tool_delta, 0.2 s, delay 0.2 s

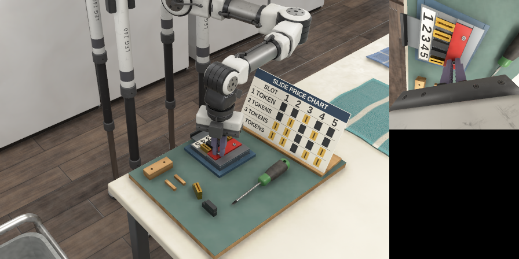R 63 853 967, 1 100 1, 95 0 -30, 8. Camera 915, 0 63 78, 100 0 0

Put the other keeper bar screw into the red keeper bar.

R500500501500500499515
